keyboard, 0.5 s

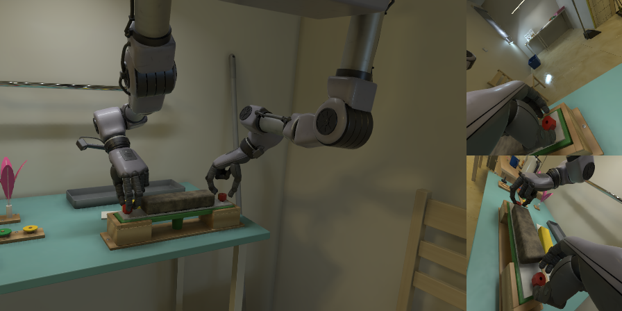R -8 330 1078, -6 100 6, -98 -7 19, 32, tips 15 23 124, 23 70 125, 5 70 125, -11 40 66, -27 38 59. L -247 332 930, 9 100 -1, -66 7 75, 31, tips 15 -24 124, 23 -70 125, 5 -70 125, -11 -40 66, -27 -38 59. Base. Camera 431, 1 20 98, 100 -7 0

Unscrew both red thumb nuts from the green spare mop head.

R> f6 e6 L> f6 e6 x1
